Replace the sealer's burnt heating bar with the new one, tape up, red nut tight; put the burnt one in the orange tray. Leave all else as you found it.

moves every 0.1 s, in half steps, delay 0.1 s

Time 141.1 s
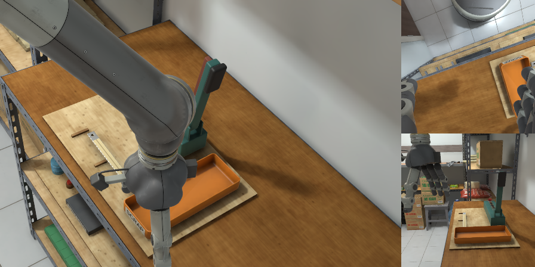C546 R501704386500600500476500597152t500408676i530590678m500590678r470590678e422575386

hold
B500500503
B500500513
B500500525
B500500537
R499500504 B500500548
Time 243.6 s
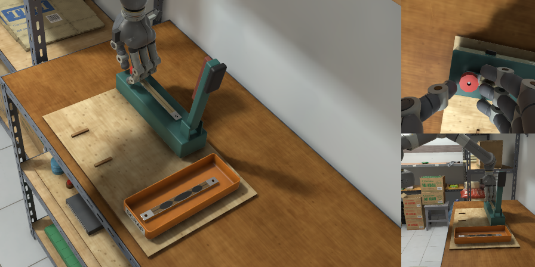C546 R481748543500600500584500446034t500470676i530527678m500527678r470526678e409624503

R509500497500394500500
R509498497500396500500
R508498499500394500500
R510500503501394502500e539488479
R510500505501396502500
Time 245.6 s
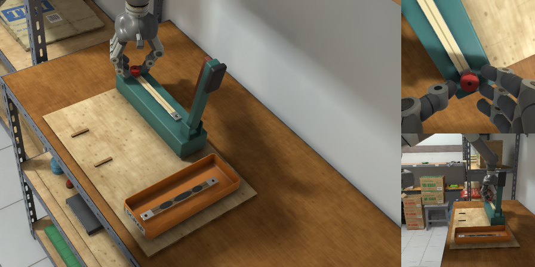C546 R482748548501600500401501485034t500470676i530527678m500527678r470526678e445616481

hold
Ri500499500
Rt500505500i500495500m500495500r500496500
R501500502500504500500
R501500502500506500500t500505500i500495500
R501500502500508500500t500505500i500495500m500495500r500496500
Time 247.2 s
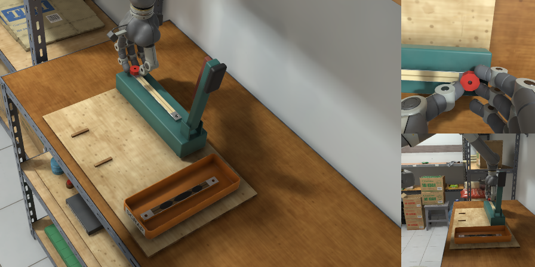C546 R486748546500600500458500591016t500482674i530517677m500521678r470513675e436616488

R498498488500614500500t500518492i500489496m500486495r500496499
R496498489500614500500i500489497
R494498489500614500500t500516493m500486496r500499500
R491498493500612500500t500515494i500490497m500487496
R490498495498614501500t500514495i500491497m500488496r500502501
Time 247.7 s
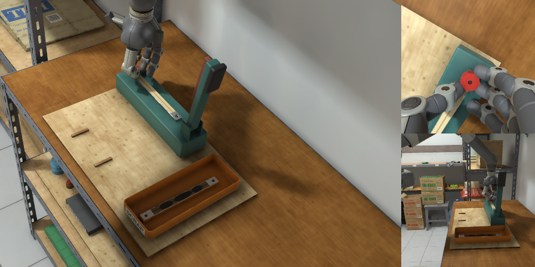C546 R485748542500600501563500578015t500482674i530517677m500520678r470509674e426616493

R488498496498614501500t500512495i500492497m500489496
R487500498499614498500t500511496i500493498m500490497r500503501
R487500500499614498500t500509496i500494498m500491497r500503501e447522530
R489498504500606500500t500508497i500495498m500492497r500503501e451526529
R489500506500596500500r500503501
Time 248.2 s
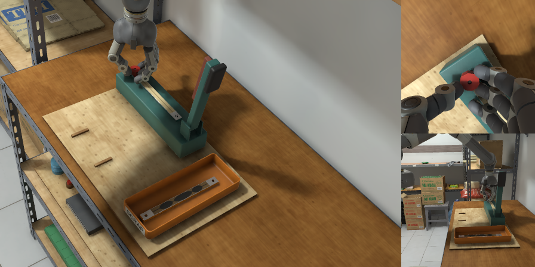C546 R481748542500600500598500481016t500481675i530517678m500520678r470513676e413621500

R492500507500586500500i500496499
R494498506500578500500t500508497
R496500508500570500500i500495498
R498500507500564500500
R498500507500560500500
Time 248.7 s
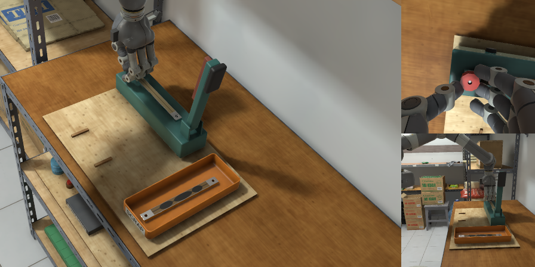C546 R479748543500600500559500419017t500481675i530517677m500521678r470515676e405627505

R498500507500556500500t500509497i500494498m500491497r500499500
R500500506500554500500m500490497
R500500506500554500500t500510496
R502500506500552500500t500509497
R502500506500552500500
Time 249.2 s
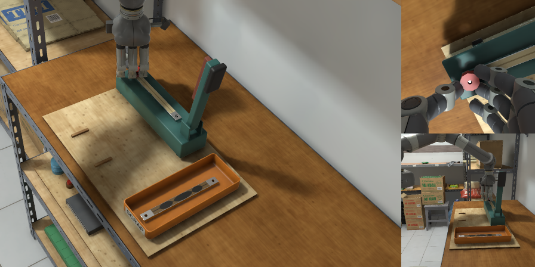C546 R479748545500600500509500400016t500482675i530517677m500521678r470514676e400632508

R502500506500550500500t500507497i500495498m500491497r500501500
R504500505500548500500
R503500503500534500500t500505498i500496499e492520507
R504500501500514500500
Rm500492498
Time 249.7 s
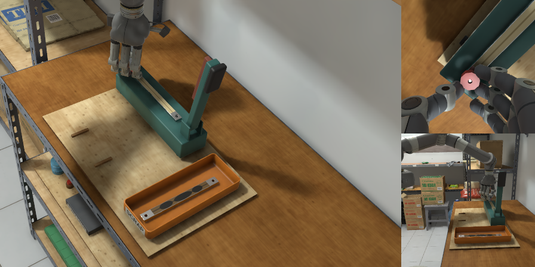C546 R479748546500600500474500403015t500482675i530518678m500520678r470515676e397637510

Ri500494498
hold
R504500499500510500500
R504500501500528500500i500495499m500493498
R507500502500538500500t500504499r500501501
R507500502500540500500i500496499
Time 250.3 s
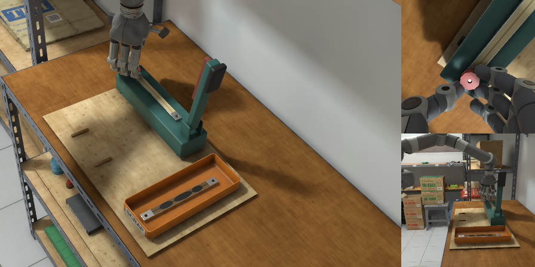C546 R479748547500600500461500408014t500482675i530518678m500519678r470515676e397639510

R506500500500530500500m500494498
Rt500503499m500495498r500501500
Rt500502499i500498499r500502500
Rt500501499i500499499m500495498
hold
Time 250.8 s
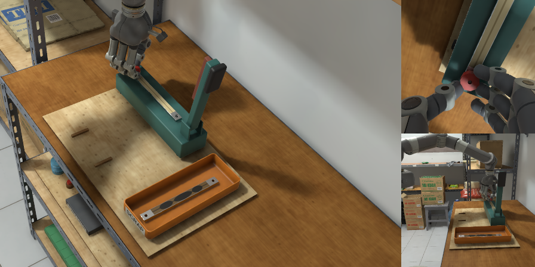C546 R480748547500600500446500416018t500480675i530517677m500521678r470517677e396641511

Rt500504499m500493498
R500500500500502500500t500504499i500499500m500495499r500499500
R500500500500504500500t500501500m500499500
R502500499500504500500t500499500i500501500m500501500r500501500
R500500500500504500500t500497500i500503500m500502500r500503500
R500500500500506500500t500496500i500504500m500503500r500505500
